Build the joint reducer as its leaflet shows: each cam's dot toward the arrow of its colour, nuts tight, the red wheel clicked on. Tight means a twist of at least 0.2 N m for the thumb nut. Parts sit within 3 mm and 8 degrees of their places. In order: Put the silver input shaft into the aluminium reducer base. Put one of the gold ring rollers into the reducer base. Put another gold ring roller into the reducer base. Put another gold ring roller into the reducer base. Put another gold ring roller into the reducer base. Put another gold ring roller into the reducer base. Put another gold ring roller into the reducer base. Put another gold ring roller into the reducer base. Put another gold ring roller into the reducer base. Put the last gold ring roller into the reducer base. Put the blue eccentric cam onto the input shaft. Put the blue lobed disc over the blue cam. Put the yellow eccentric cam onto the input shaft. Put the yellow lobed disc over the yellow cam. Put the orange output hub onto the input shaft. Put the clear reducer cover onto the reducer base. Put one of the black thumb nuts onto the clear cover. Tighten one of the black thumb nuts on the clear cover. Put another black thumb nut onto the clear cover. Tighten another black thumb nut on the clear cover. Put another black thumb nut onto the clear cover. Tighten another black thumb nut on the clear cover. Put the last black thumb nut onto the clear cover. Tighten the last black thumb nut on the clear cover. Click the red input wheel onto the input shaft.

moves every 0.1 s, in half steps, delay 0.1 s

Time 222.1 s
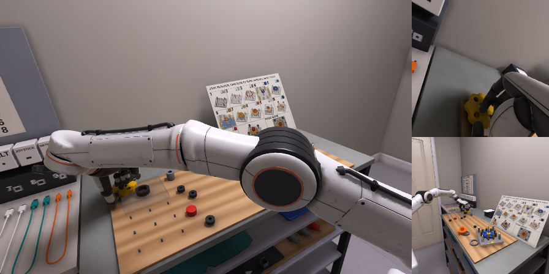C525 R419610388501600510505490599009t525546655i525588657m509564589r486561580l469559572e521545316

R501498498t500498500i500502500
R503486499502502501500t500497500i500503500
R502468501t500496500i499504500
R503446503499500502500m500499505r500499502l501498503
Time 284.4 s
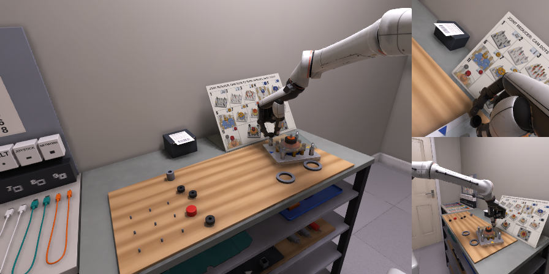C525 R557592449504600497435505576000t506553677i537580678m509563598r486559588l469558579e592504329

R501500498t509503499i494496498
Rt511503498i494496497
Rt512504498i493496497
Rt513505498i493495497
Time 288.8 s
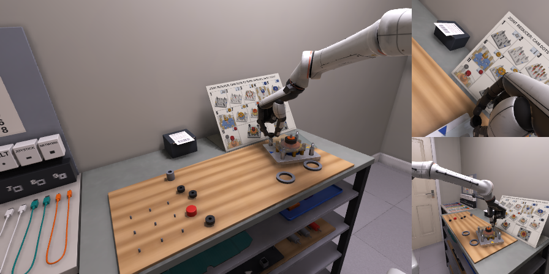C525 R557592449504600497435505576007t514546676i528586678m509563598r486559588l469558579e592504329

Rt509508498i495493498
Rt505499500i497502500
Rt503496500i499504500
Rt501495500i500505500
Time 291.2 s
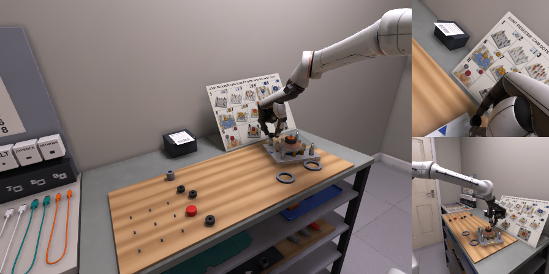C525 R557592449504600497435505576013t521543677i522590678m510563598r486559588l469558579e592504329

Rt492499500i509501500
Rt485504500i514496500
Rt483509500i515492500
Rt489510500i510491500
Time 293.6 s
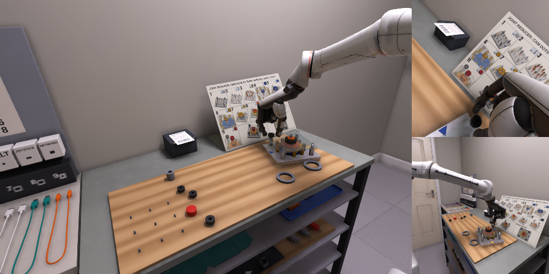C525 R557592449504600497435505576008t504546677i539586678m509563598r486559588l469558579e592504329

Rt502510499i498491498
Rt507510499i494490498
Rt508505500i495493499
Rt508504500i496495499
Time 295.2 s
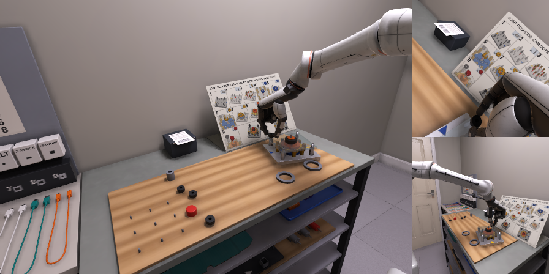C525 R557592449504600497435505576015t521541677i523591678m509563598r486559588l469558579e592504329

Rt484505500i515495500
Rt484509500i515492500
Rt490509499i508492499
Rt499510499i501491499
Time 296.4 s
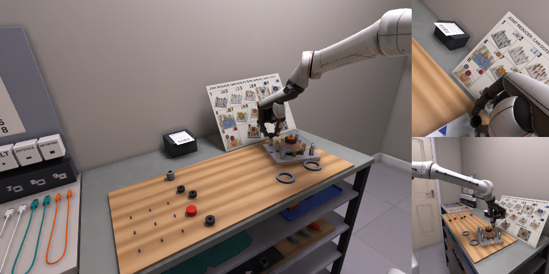C525 R557593449504600497435505576004t510548677i532584678m509563598r486559588l469558579e592504329

Rt512506498i493495497
Rt511507498i494494498
Rt509508498
Rt504498500i498502500
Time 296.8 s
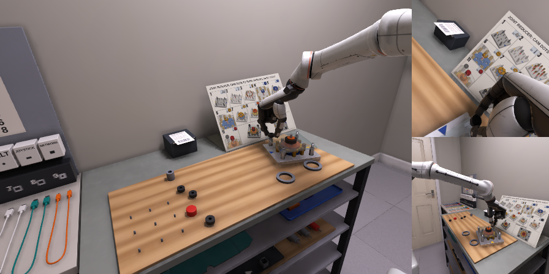C525 R558593449504600497435505576008t520546677i523587678m509563598r486559588l469558579e592504329

Rt502495500i499505500
Rt499495500i501505500
Rt493498500i507502500
Rt486503500i513497500
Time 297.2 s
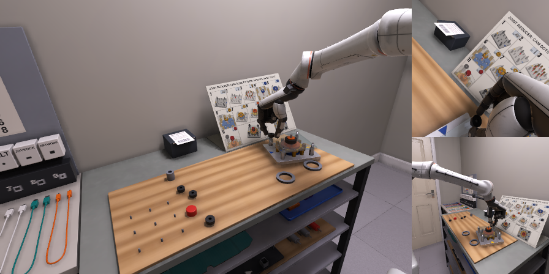C525 R557593449504600497435505576016t519541677i524592678m509563598r486559588l469558579e592504329

Rt483508500i516493500
Rt488509500i512491500
Rt496509499i504492499
Rt504510499i497491498
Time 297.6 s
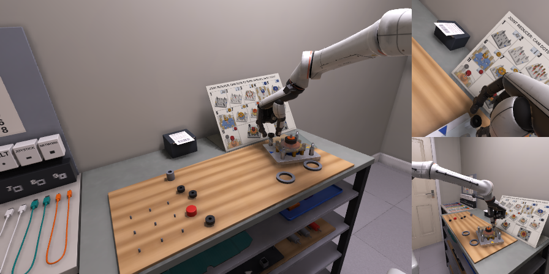C525 R557593449504600497435505576002t503550677i541583678m509563598r486559588l469558579e592504329

Rt507510499i494491498
Rt508505500i496494499
Ri496495499
Rt508503499i495496498
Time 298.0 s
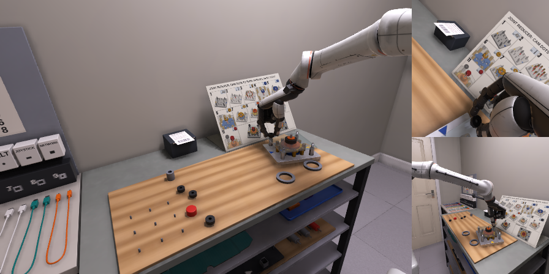C525 R557592449504600497435505576000t506553677i537581678m509563598r486559588l469558579e592504329

Rt509503499i494496498
Rt511503498i493496497
Rt512504498i493496497
Rt512505498i493495497
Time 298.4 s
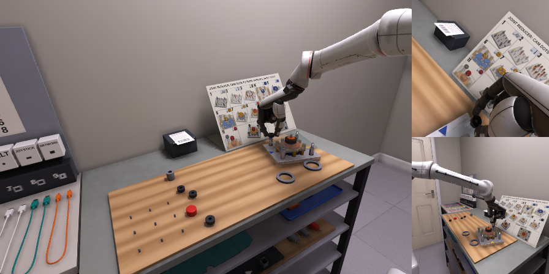C525 R557593449504600497435505576006t512547676i530585678m509563598r486559588l469558579e592504329

Rt511507498i494494498
Rt510508498i496493498
Rt505499500i497501500
Rt503496500i499504500
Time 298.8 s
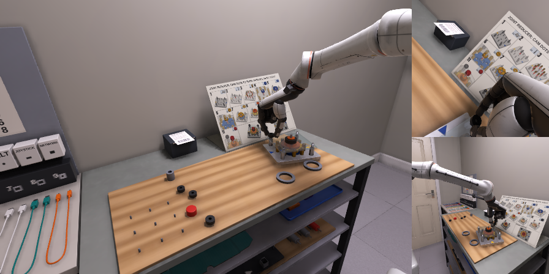C525 R557593449504600497435505576009t520545677i522588678m509563598r486559588l469558579e592504329

Rt501495500i500505500
Rt496497500i504503500
Rt488501500i511499500
Rt483506500i516494500
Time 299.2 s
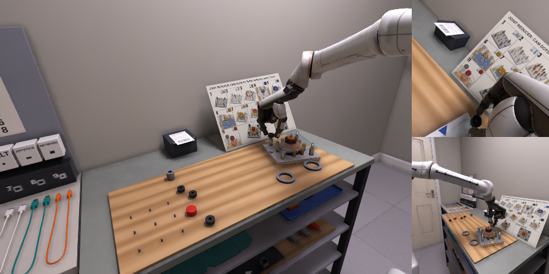C525 R557593449504600497435505576015t517541677i527591678m509563598r486559588l469558579e592504329

Rt484509500i514492500
Rt492509500i507492500
Rt501509499i499491499
Rt507510499i495490498
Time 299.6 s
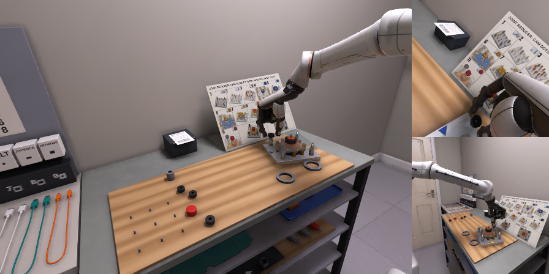C525 R557593449504600497435505576000t503551677i540582678m509563598r486559588l469558579e592504329

Rt509506499i495493498
hold
Rt508503499i496495498
Rt509503499i495496498
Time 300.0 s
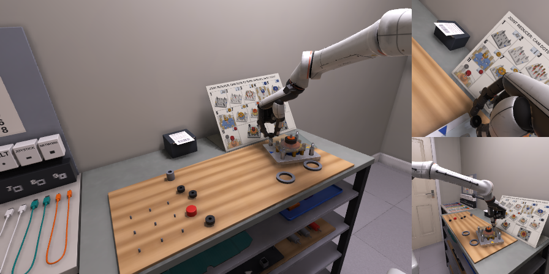C525 R557593449504600497435505576000t506552676i537581678m509563598r486559588l469558579e592504329

Rt510503499i493497498
Rt512503499i493496498
Rt512504498i492495497
Rt512506498i493494497
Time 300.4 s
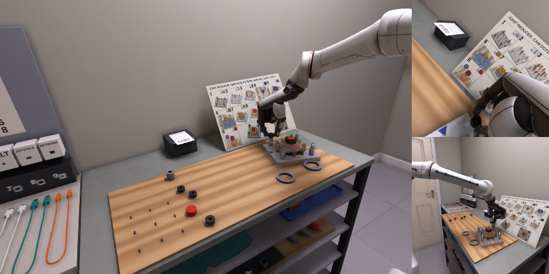C525 R557593449504600497435505576007t514547677i529586678m509563598r486559588l469558579e592504329

Rt510507498i494493498
Rt505499500i496501500
Rt503497500i499503500
Rt501495500i500505500
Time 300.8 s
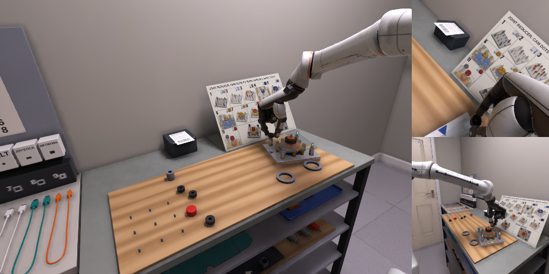C525 R557593449504600497435505576011t521544677i522588678m509563598r486559588l469558579e592504329

Rt498496500i502504500
Rt491499500i508501500
Rt485504500i514496500
Rt484509500i516492500
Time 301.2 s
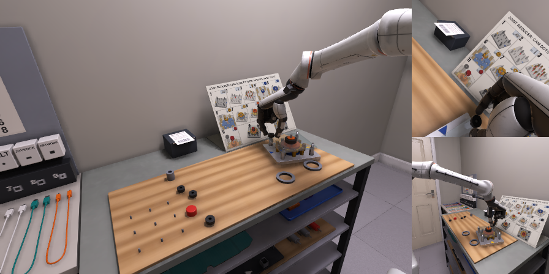C525 R557592449504600497435505576014t513541677i530591678m509563598r486559588l469558579e592504329

Rt489510500i510492500
Rt498510499i503492499
Rt505510499i496491498
Rt508509499i495490498
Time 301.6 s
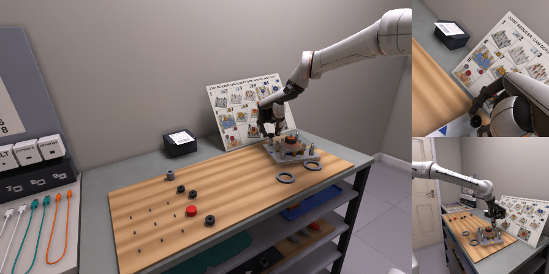C525 R557593449504600497435505576000t504553676i539581677m509563598r486559588l469558579e592504329

Rt507504500i495494499
Rt508503500i496495498
Rt509503499i495496497
Rt510503499i494496497
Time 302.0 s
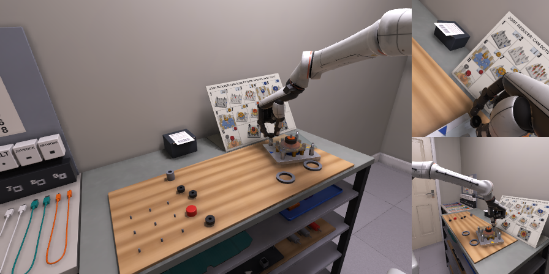C525 R557592449504600497435505576000t507551677i536582678m509563598r486559588l469558579e592504329

Rt511503498i493496497
Rt511504498i492495498
Rt512505498i493494498
Rt511507498i494494498
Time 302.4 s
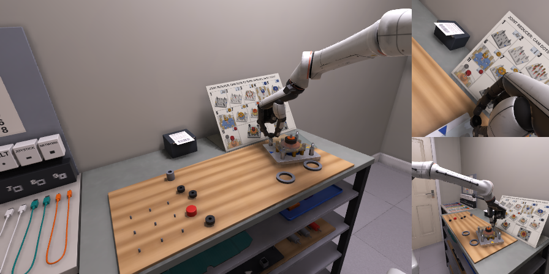C525 R557593449504600497435505576007t515546677i527586678m509563598r486559588l469558579e592504329

Ri496493498
Rt503498500i497502500
Rt502496500i499505500
Rt501495500i501505500
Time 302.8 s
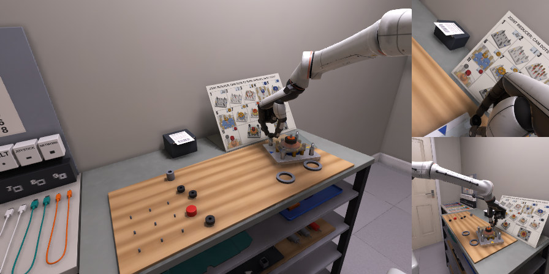C525 R557593449504600497435505576012t520543677i522589678m509563598r486559588l469558579e592504329

Rt495498500i506503500
Rt487502500i512498500
Rt483507500i516493500
Rt485509500i513492500
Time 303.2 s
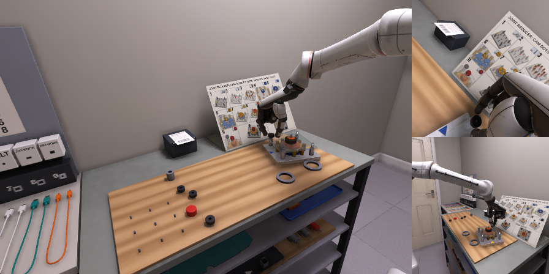C525 R557592449504600497435505576012t509543677i534589678m509563598r486559588l469558579e592504329

Rt494509499i506492499
Rt502510499i498491498
Rt508510499i495490498
Rt508506500i495493499
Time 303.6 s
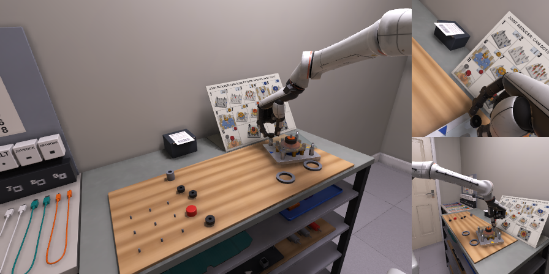C525 R557593449504600497435505576000t505554676i538580677m509563598r486559588l469558579e592504329

Rt507503500i496495499
Rt508503499i495496498
Rt509503499i494497498
Rt511503498i494497497
